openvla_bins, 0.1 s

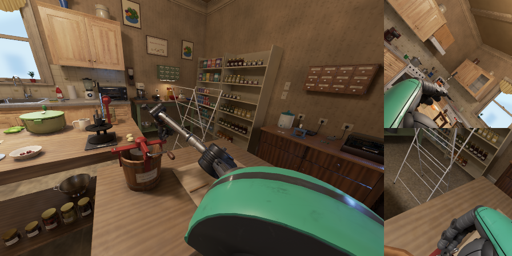R -172 54 758, -29 84 46, 51 -27 82, 12, tips 15 31 124, 24 55 124, 6 60 125, -10 41 58, -21 40 52. L -569 119 -24, -44 -42 79, 83 13 54, 96, tips 15 12 123, 21 -106 124, 4 -106 125, -13 -107 122, -28 -104 102. Base. Head -60 18. Camera 1386, 7 -93 -35

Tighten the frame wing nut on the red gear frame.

129 128 128 129 165 146 0 128 128 128 128 128 128 128 127 128 127 128 128 128 129 127 128 128 128 128 128 128 255 128 128 128 128 128 128 128 128 128 128 128 128 128 128 128 128 128 128 128 128
